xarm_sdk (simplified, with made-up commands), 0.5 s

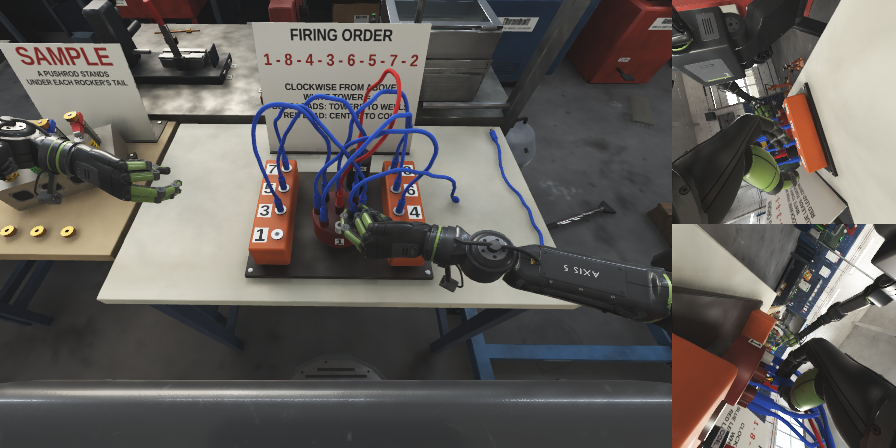R 386 -36 1001, 85 49 -18, -50 87 0, 7, tips 8 37 122, 22 57 125, 6 61 126, -10 43 56, -22 42 51. L 471 341 1001, 55 -67 -49, 77 64 0, 40, tips 15 -19 125, 24 -74 125, 6 -74 126, -10 -40 66, -22 -40 59. Base. Head 0 57. Camera 89 3 1428, 54 0 -84, 0 -100 0
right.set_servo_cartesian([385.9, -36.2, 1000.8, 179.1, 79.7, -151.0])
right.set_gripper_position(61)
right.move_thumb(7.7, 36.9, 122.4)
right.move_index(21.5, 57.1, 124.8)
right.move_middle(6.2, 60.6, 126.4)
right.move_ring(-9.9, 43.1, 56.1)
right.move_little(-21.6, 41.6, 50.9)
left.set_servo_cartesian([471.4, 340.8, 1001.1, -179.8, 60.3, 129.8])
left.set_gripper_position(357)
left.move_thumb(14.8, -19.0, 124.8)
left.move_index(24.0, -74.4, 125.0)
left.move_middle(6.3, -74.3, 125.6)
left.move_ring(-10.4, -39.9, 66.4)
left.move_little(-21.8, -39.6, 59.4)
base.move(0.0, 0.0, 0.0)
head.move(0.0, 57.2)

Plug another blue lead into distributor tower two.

right.set_servo_cartesian([389.5, -41.0, 1011.2, 180.3, 78.9, -150.4])
right.set_gripper_position(0)
right.move_thumb(20.6, 78.9, 97.4)
right.move_index(19.5, 35.0, 113.9)
right.move_middle(4.3, 34.6, 111.4)
right.move_ring(-10.0, 43.3, 56.0)
right.move_little(-21.2, 41.6, 50.8)
left.set_servo_cartesian([472.8, 340.1, 1000.7, -179.7, 60.3, 129.9])
left.set_gripper_position(356)
left.move_thumb(14.7, -19.2, 124.8)
left.move_index(24.0, -74.7, 125.3)
left.move_middle(6.3, -74.5, 125.6)
left.move_ring(-10.5, -40.1, 66.4)
left.move_little(-21.6, -39.5, 59.5)
base.move(0.2, -0.1, 0.0)
